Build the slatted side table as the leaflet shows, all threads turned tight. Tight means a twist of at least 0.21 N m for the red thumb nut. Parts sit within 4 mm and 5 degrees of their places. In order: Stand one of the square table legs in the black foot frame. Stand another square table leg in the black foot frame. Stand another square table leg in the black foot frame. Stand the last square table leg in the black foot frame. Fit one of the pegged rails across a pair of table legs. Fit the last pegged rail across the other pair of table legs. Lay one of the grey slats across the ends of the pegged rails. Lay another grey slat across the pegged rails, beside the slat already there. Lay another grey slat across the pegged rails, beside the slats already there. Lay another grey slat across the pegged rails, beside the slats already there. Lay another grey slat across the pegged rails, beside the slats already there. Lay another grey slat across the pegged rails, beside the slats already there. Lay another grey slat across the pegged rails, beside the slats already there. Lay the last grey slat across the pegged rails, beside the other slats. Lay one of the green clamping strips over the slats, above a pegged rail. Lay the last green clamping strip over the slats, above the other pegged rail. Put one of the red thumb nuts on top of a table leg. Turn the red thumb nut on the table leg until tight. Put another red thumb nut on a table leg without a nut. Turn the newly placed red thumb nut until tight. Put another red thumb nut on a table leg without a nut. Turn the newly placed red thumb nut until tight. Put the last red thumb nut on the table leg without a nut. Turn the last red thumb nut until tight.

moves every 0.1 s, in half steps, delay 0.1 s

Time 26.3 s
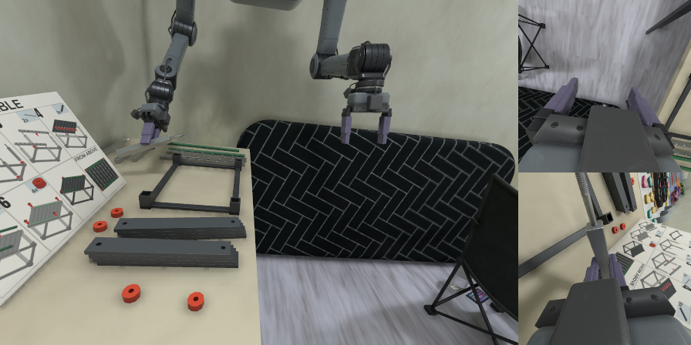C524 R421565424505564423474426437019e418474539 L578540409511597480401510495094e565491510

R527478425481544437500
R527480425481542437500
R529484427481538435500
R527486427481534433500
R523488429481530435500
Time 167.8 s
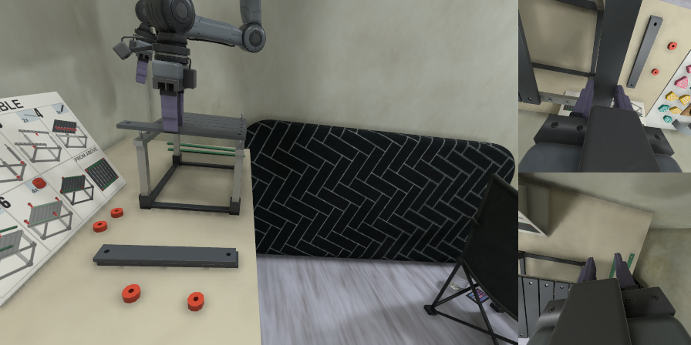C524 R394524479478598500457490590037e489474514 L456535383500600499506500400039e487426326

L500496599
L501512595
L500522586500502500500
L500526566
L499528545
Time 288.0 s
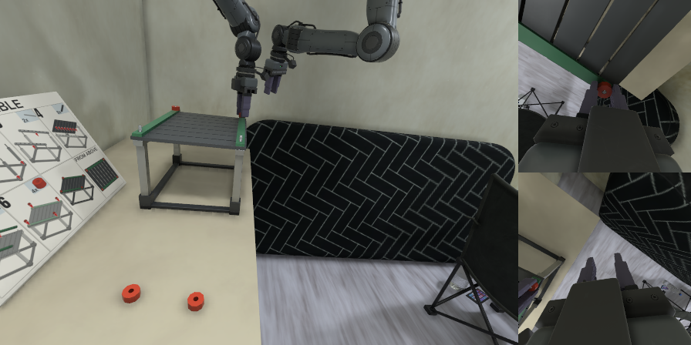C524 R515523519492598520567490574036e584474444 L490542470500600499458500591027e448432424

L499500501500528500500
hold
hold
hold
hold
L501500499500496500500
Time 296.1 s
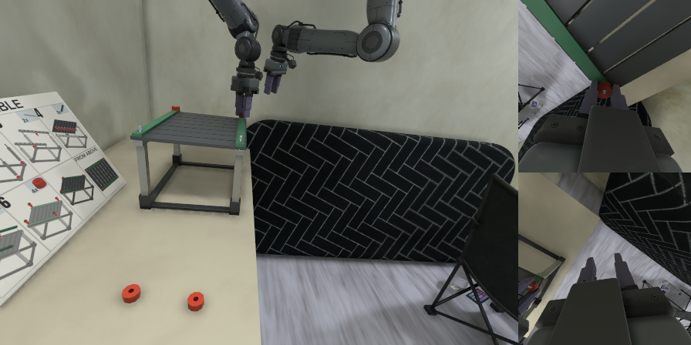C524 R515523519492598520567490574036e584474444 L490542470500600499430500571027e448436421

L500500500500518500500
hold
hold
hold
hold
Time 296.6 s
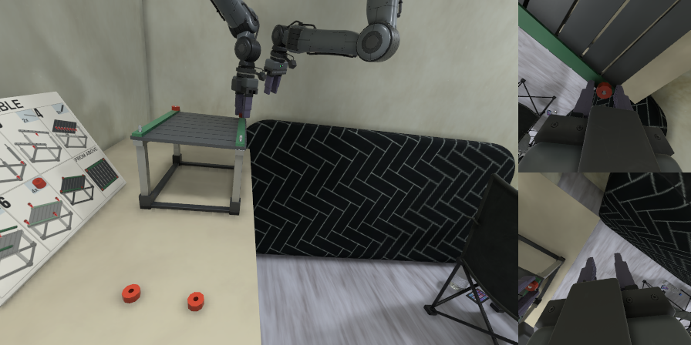C524 R515523519492598520567490574036e584474444 L489542470500600499440500580040e448434422

hold
hold
L500494500
L500486500
L497480494500496500500
L495476485500490500503
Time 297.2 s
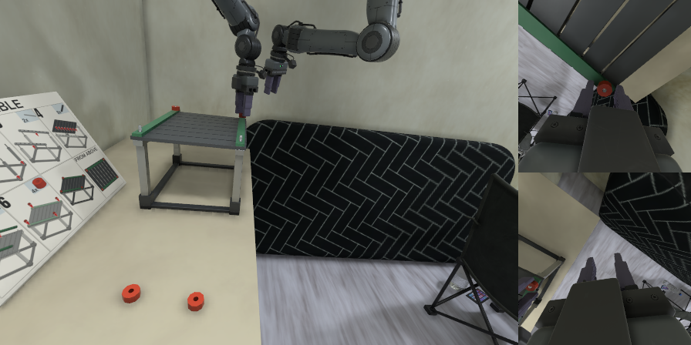C524 R515523519492598520567490574036e584474444 L490540469500600500440500580040e448433422

L492476465500478500500
L486482442500466500500
L481492421500452500500
L478500404500442500500
L478504399500438500500
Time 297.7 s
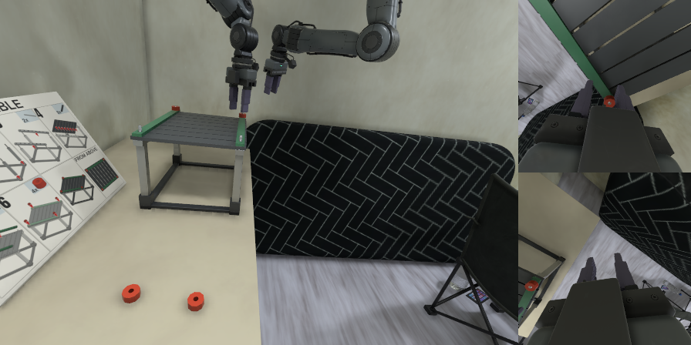C524 R515523519492598520567490574036e584474444 L486536455500600500418500558043e436434413

L475506396497438500500
L475506396497438500500
L478508396500436500500
L477508394500436500500
L475508396500436500500
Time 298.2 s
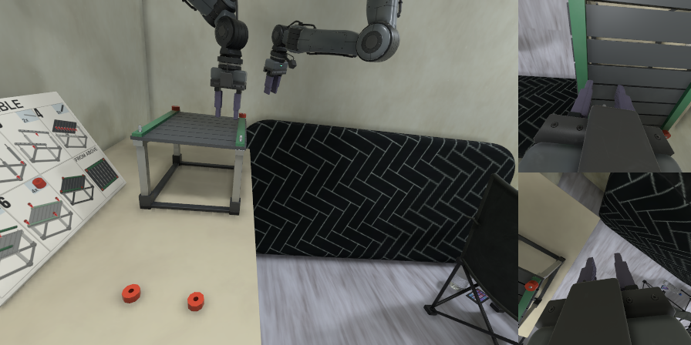C524 R515523519492598520567490574036e584474444 L479537426500600500400500501043e423441389

L475508396500436500500
L477508397500438500500
L477506397499438501500
L475506396499436501500
L475508396500436500500
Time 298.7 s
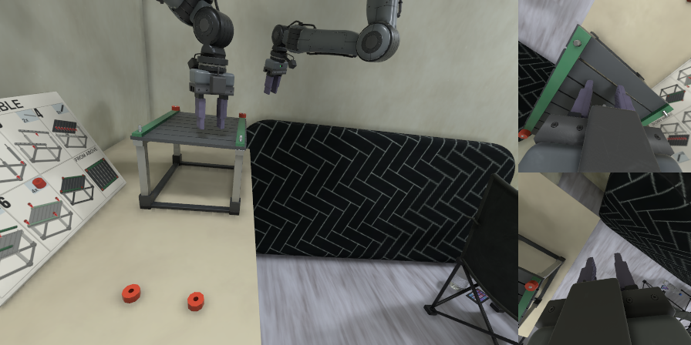C524 R515523519492598520567490574036e584474444 L473539397500600500418500443043e416441358

L477512394500438500500
L477518400500440500500
L478528407501442499500
L478540410503446500500
L480550411501448501500
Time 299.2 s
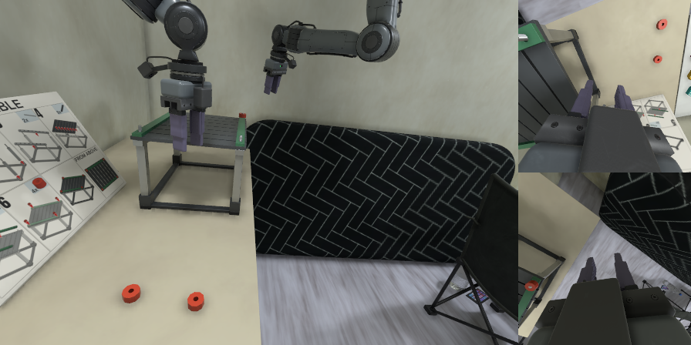C524 R515523519492598520567490574036e584474444 L466544369501600500463500407043e418431325

L481558416500448500500e518492464
L480562420500448500500e516502477
L480564420501450501500e519508480
L481564416500450500500e519512483
L481562416500450500500e521518487
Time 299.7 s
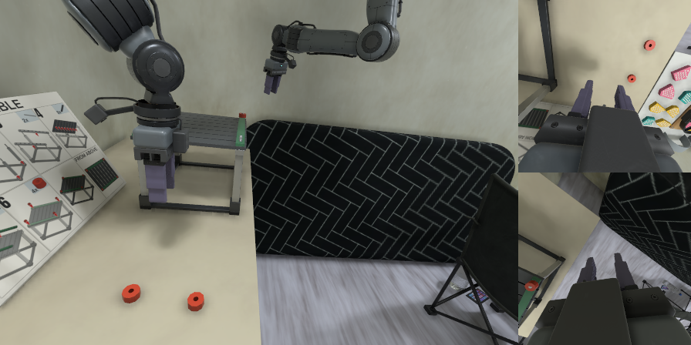C524 R515523519492598520567490574036e584474444 L461561346500600500512500401043e423429315

L480560423501450501500e522522491
L484554430500456500500
L486546439500464500500
L489534456500474500500
L495520473500484500500
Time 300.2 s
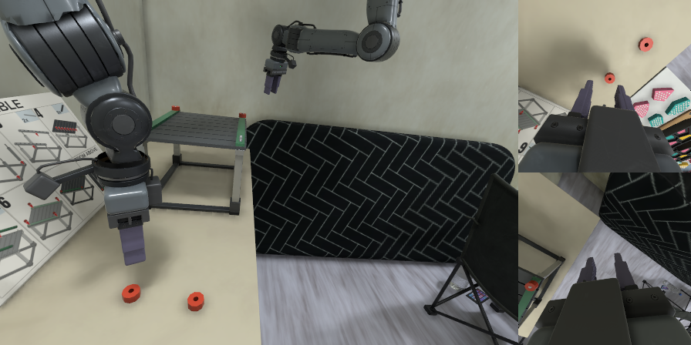C524 R515523519492598520567490574036e584474444 L456576326500600500551500414043e429435312

L497508489500492500500
hold
hold
hold
hold
L500512500
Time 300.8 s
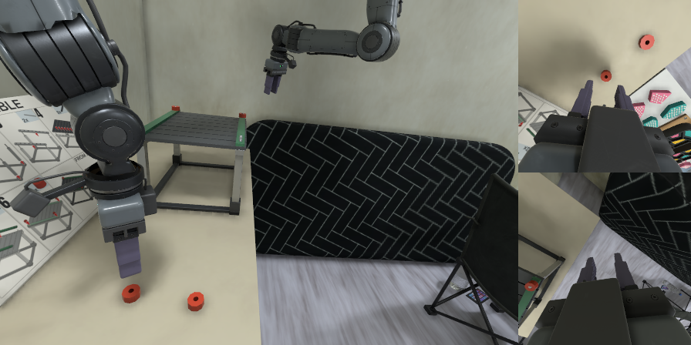C524 R515523519492598520567490574036e584474444 L456578324500600500555500417043e430437312

L500524497
L501540496
L501550493
L501550496
L500544497
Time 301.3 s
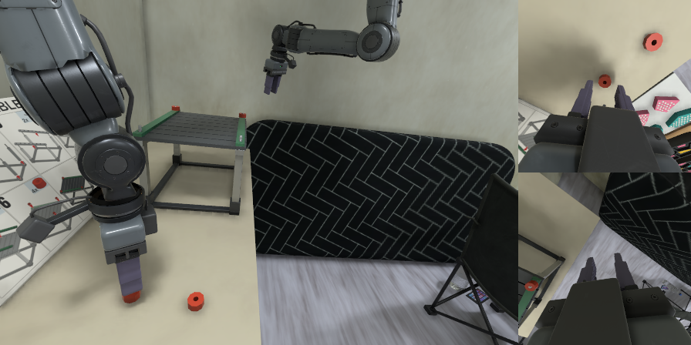C524 R515523519492598520567490574036e584474444 L456587323500600500555500417043e434443316

L500534497
L500524500
L500516500
L500510500
hold
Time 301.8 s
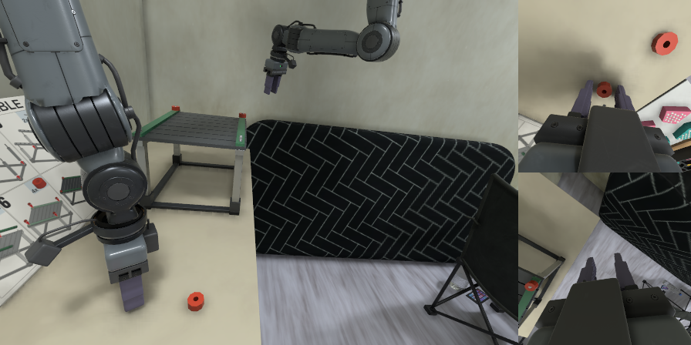C524 R515523519492598520567490574036e584474444 L456595323500600500555500417043e439451320

hold
L500500500500500500479
hold
hold
hold
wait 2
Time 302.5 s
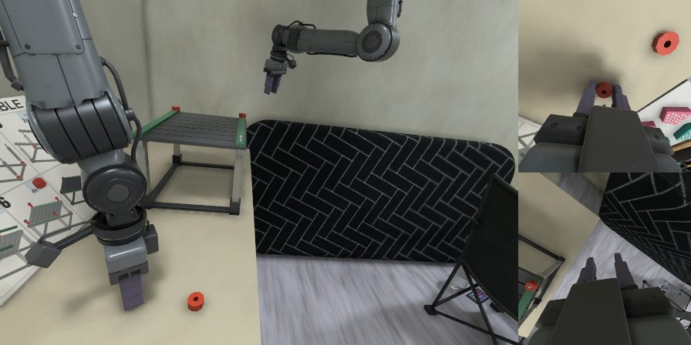C524 R515523519492598520567490574036e584474444 L456595322500600500555500417028e439451320

hold
hold
L500500500500500500492
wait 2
L500494500
L497486503500498500500
L495474511500490500500
L491460524500478500500e471468486
L484446540500464500500
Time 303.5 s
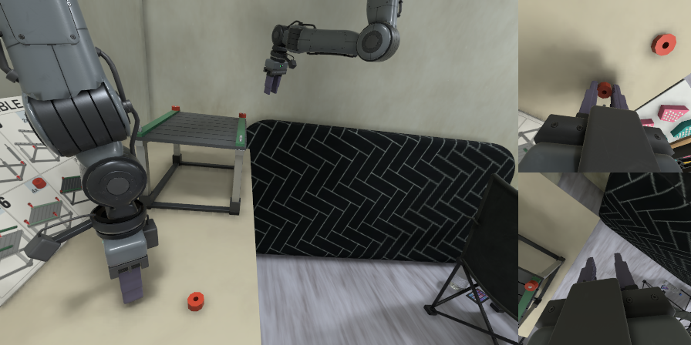C524 R515523519492598520567490574036e584474444 L455592324500600500558500419027e437449318

L478434554500454500500
L476426566500444500500
L472424573500436500500
L472426576500434500500
L470426577500436500500
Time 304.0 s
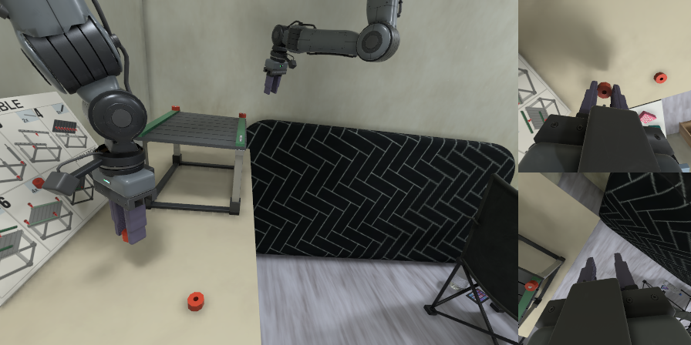C524 R515523519492598520567490574036e584474444 L450574339500600500589500454027e429435312

L470424577500436500500
L470424574500434500500
L472424576501434499500e480474506
L472426576501434499500e479480513
L470428577500434500500
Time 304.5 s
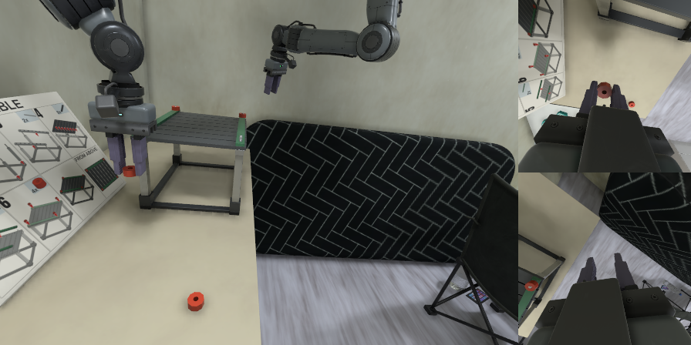C524 R515523519492598520567490574036e584474444 L442552360500600500599500514027e424425311

L472434576500432500500
L471446580500428500500
L468462583499428499500
L472480576499436499500
L477492561500444500500
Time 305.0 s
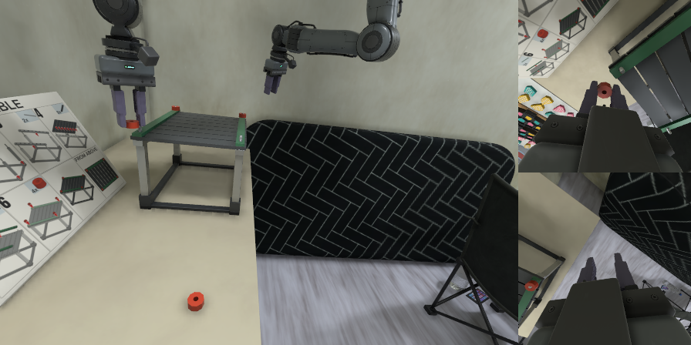C524 R515523519492598520567490574036e584474444 L433536382500600500570500571027e419427318

L487500540500462500500
L492504523500480500500
L496504510500492500500
hold
hold
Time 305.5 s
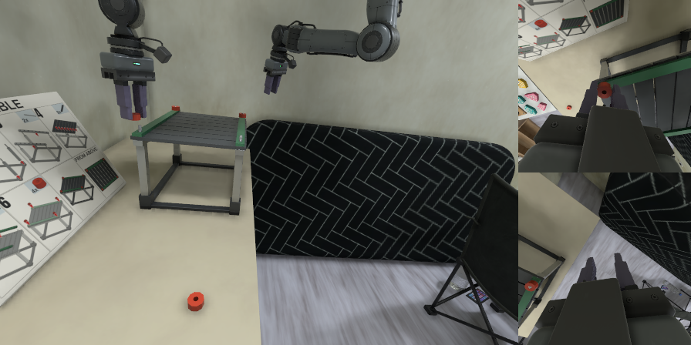C524 R515523519492598520567490574036e584474444 L430536392500600500545500589027e419433326

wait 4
L501500499
L506502497
L508504497
L510504496
L508504494
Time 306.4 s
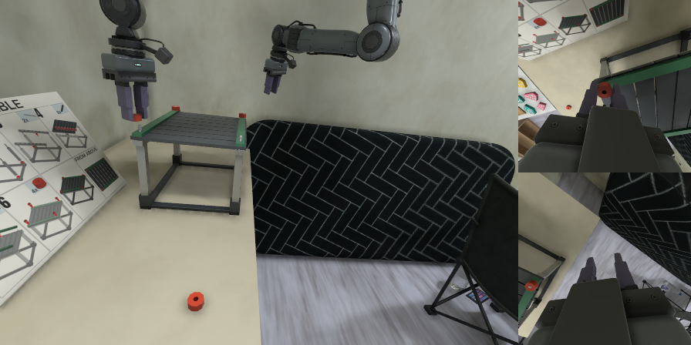C524 R515523519492598520567490574036e584474444 L431536391500600500545500589027e419433325

L508504494500498500500
L508504497
L506506497
L503508497
L501510499
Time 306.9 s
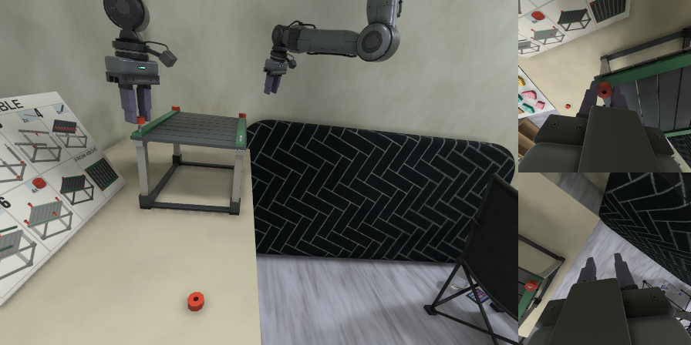C524 R515523519492598520567490574036e584474444 L433537390500600500544500590027e419433324

L500512500
L499512501
L500500500
hold
hold
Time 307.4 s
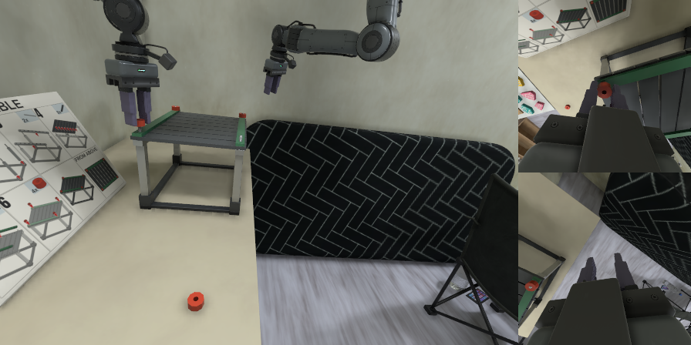C524 R515523519492598520567490574036e584474444 L433538390500600500544500590027e420434324

hold
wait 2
L500496500
L500492500
L496488502
L493486504500502500500
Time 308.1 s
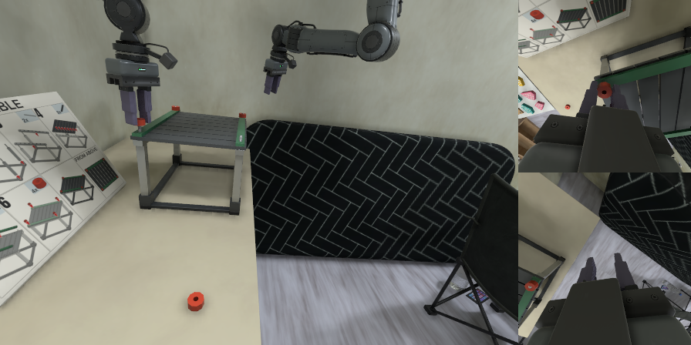C524 R515523519492598520567490574036e584474444 L433538390500600500544500590027e420433324

L487490507
L486494509
L487496507500502500500
L490500504
hold
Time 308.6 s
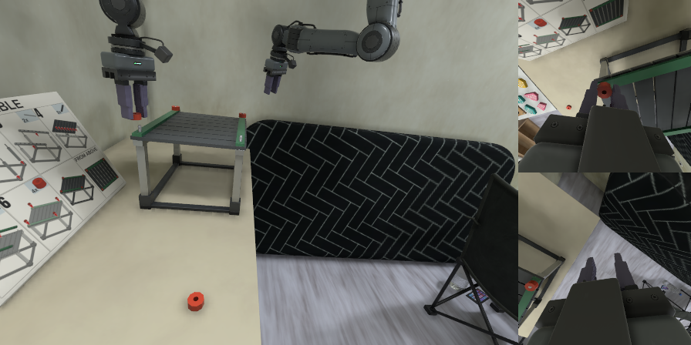C524 R515523519492598520567490574036e584474444 L430535392500600500546500589027e419433325

L499500501
hold
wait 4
L501500499
L506502497
L508504497
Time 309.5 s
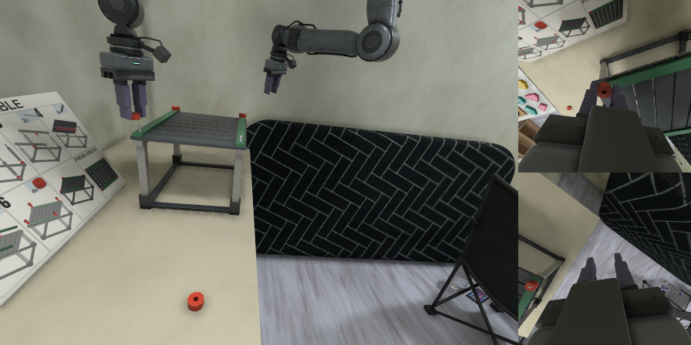C524 R515523519492598520567490574036e584474444 L429535392500600500546500589027e419433325

L510504496
L510502496499500499500
L508502494
L508504497
L507504496
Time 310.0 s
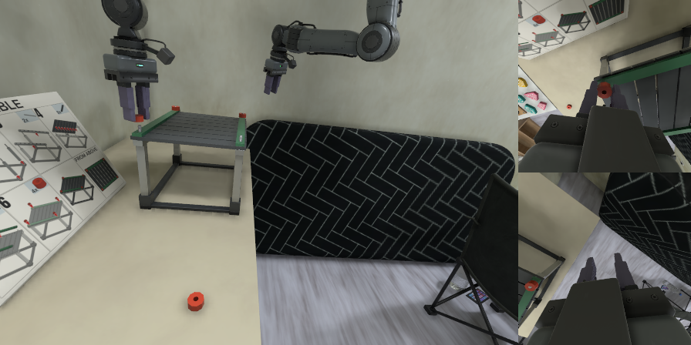C524 R515523519492598520567490574036e584474444 L432536391500600500546500589027e419433325

L506506497
L503508497
L501510499
L500510500
L500508503
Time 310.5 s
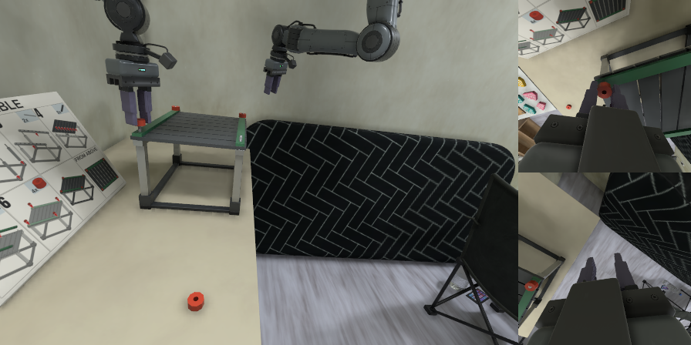C524 R515523519492598520567490574036e584474444 L433538390500600500546500589027e420434325

L500508500
L500510500
L500510500
L500508500
hold
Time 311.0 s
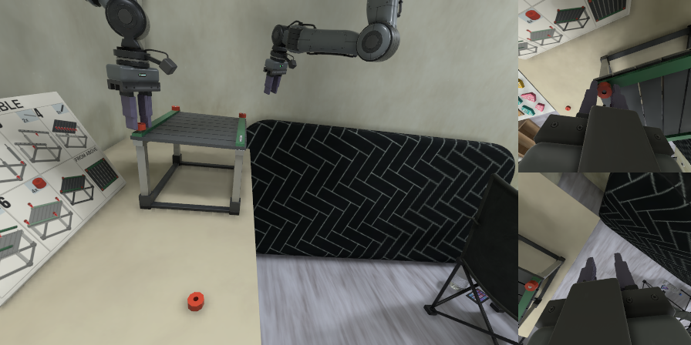C524 R515523519492598520567490574036e584474444 L433541390500600500546500589027e420435325

L500500500
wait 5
L500500500499520499500
L500500500499542499500
L500500500500570500500
L500500500500596500500
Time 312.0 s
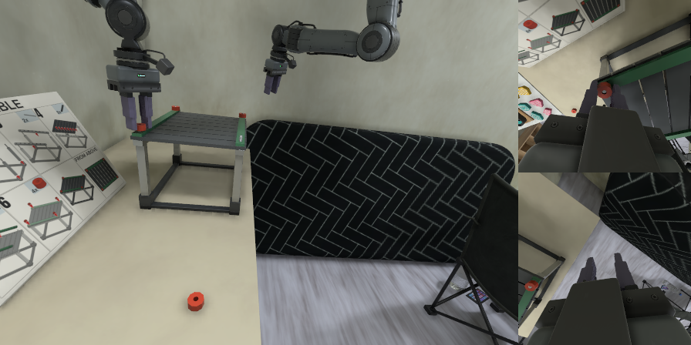C524 R515523519492598520567490574036e584474444 L433541390501600499559500581027e420435326

L500500500499608499500
L500500500500612500500
L499500499499612501500e486486512
L499500499499612501500
L497500500499614501500
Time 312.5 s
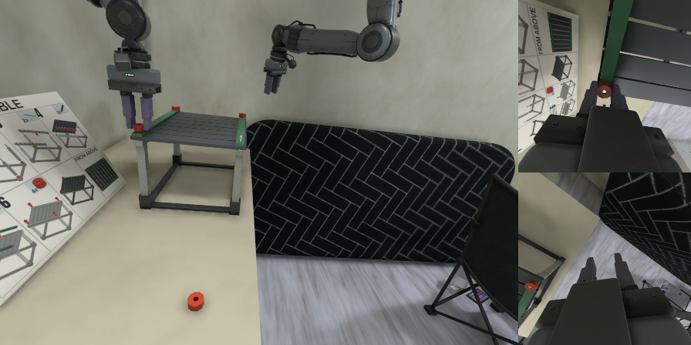C524 R515523519492598520567490574036e584474444 L433541390500600499600500494027e417432328

L499500499500614500500
L497500500500612500500
L497500500501612501500e487486510
L499500501501612501500
L499500501500614503500
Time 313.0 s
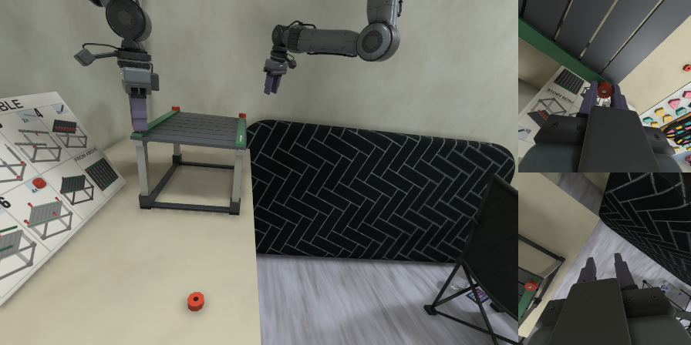C524 R515523519492598520567490574036e584474444 L433541390500600500542500409027e414429331

L499500501501614501500
L499500501500612500500
L500500500500612500500e488484513
L500500500500612500500
L500500500500614500500
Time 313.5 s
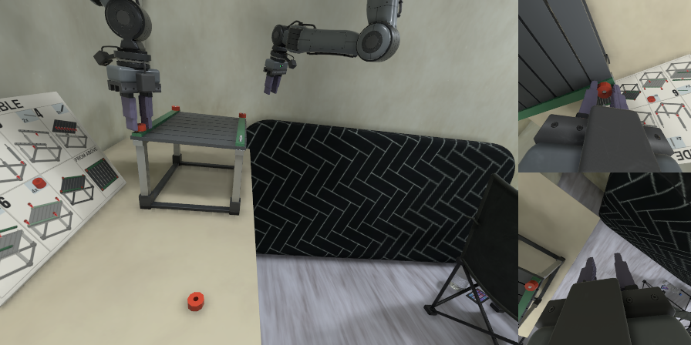C524 R515523519492598520567490574036e584474444 L433541390500600501440500420027e411426333

L500500500500614500500
L500500500500614500500
L499500501501612501500e488484519
L499500501500610503500
L499500501499606501500
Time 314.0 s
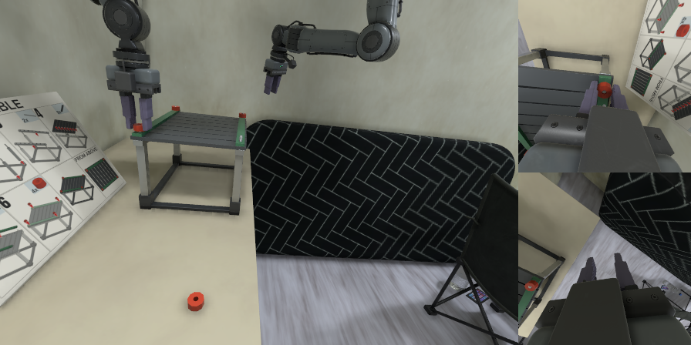C524 R515523519492598520567490574036e584474444 L433541390501600501401501514027e409422337

L499500501500582500500
L500500500501554501512
L500500500501528501500
hold
hold
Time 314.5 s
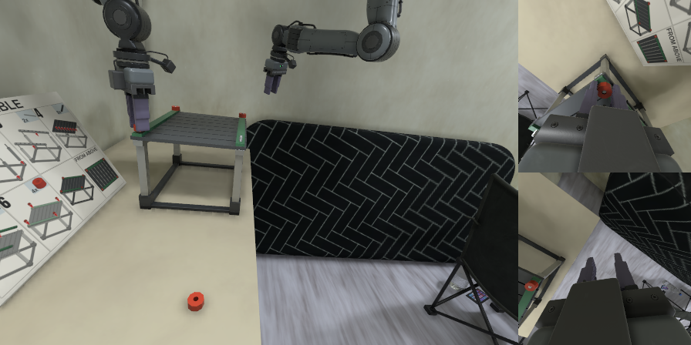C524 R515523519492598520567490574036e584474444 L433541390501600500431500572027e407420340

L500500500500500500500
hold
L500500500500496500500
L501500499500480500500
L501500499500460500500
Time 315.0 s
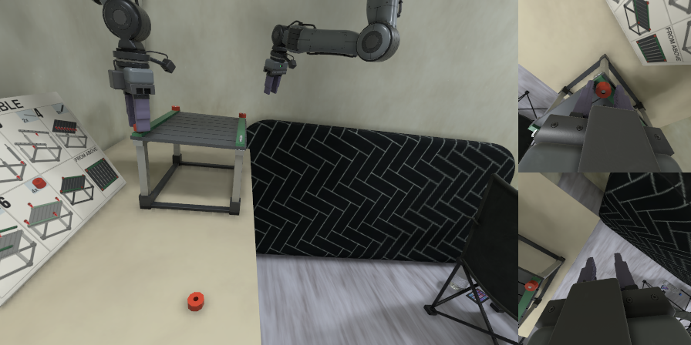C524 R515523519492598520567490574036e584474444 L433541390501600501429500570039e407420340

L500500500500430500500
L499500501500404500500
L500500500500392500500e508510486
L500500500500388500500
L500500500500388500500
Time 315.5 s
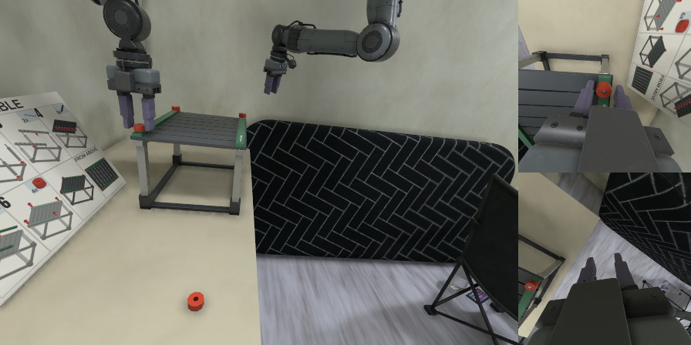C524 R515523519492598520567490574036e584474444 L433541390500600501400500498039e409422337

L500500500500388500500
L500500500500386500500
L500500500500386500500e508510491
L500500500500388500500
L499500501500388500500
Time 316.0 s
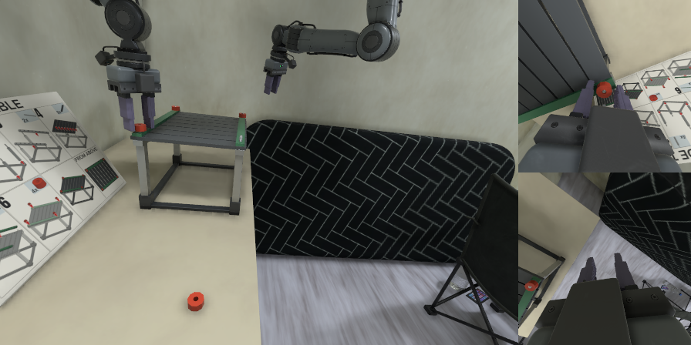C524 R515523519492598520567490574036e584474444 L433541390500600501455501411039e412426333

L500502500499388501500
L500500500500386500500
L500500500500386500500
L499500499500388500500e507510496
L501500501500388500500
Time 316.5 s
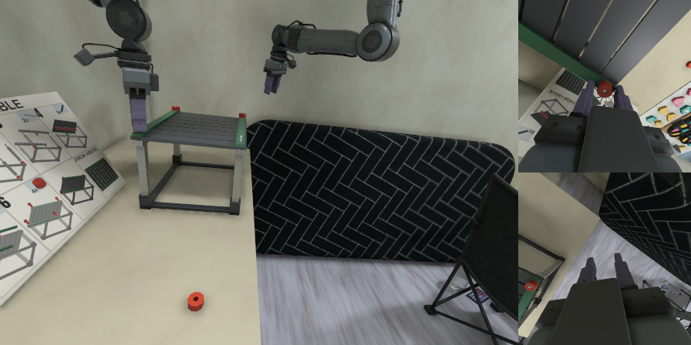C524 R515523519492598520567490574036e584474444 L433541390499600500557500418039e415430330

L500500500500388500500
L500500500500388500500
L500500500500386500500
L501500501500386500500e508508491
L500500500500388500500
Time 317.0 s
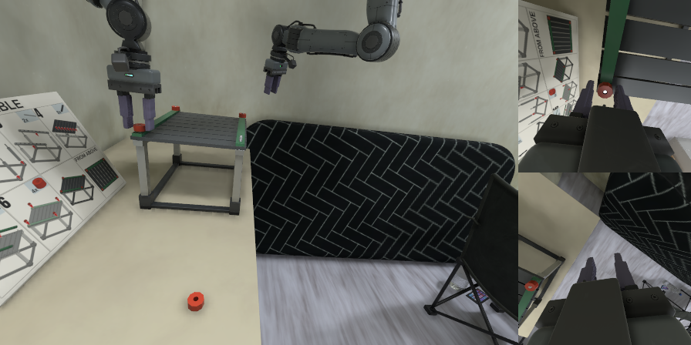C524 R515523519492598520567490574036e584474444 L433541390500600499599500512039e418433328

L500500500501390501500
L500500500501396501500
L500500500501418499500
L500500500501446499500
L500500500500472500500
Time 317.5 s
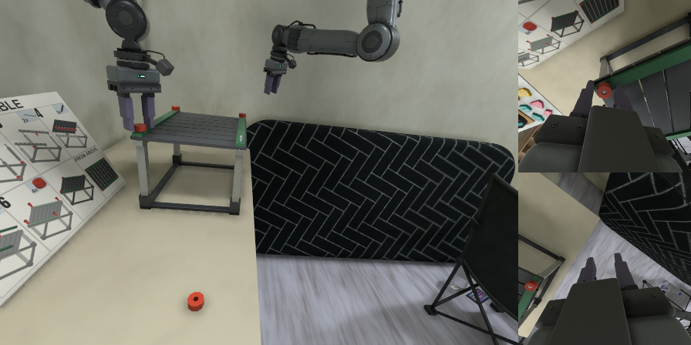C524 R515523519492598520567490574036e584474444 L433541390500600500552500585039e421436325

L500500500500492500483
L500500500500500500500
hold
hold
hold
hold
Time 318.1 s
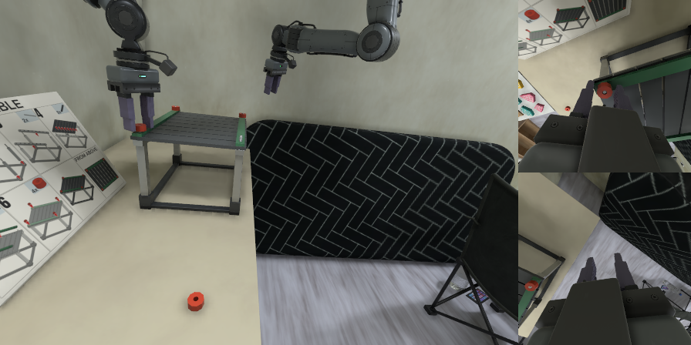C524 R515523519492598520567490574036e584474444 L433541390500600500546500589039e421436325

hold
hold
L500500500500500500492
L500500500500500500492
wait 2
L500500500500520500500e493494507
L500500500500542500500
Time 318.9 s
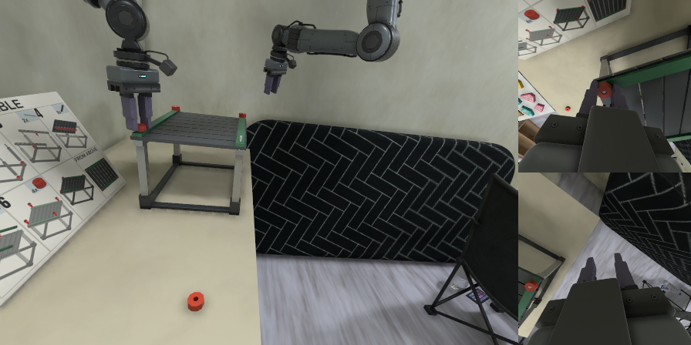C524 R515523519492598520567490574036e584474444 L433541390500600500548500588027e421436325

L500500500500570500500
L500500500500596500500
L500500500500608500500
L500500500500612500500
L500500500499614501500e485488513
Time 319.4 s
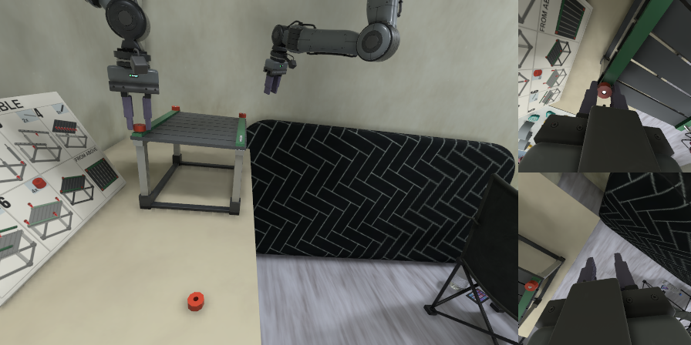C524 R515523519492598520567490574036e584474444 L433541390500600500597500526027e419434326

L497500500499612501500
L497500500500612500500
L497500500500614500500
L497500500500614503500
L497500500501612501500e488486513
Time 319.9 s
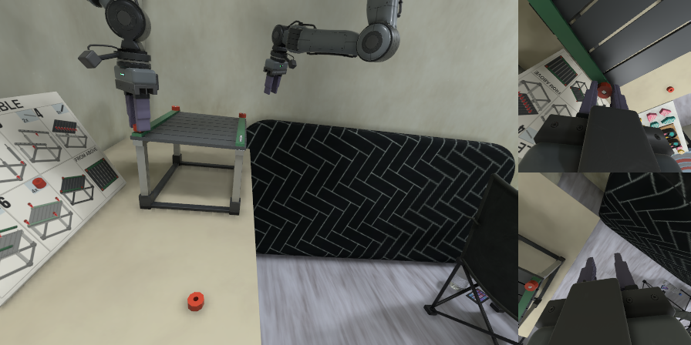C524 R515523519492598520567490574036e584474444 L433541390500600500568500427027e416431329

L497500500501612501500
L499500501501612501500
L499500501501612501500
L499500501501614501500
L499500501501614501500e489486517
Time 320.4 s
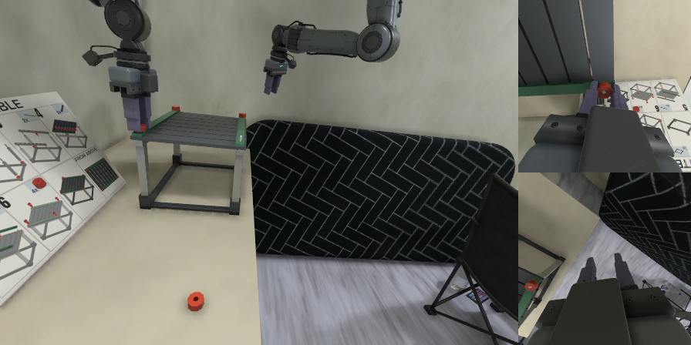C524 R515523519492598520567490574036e584474444 L433541390500600500469500405027e413427332

L497500503501612501500
L497500503501612501500
L500500503501612501500
L500500503501614501500
L500500503501614501500e488486521
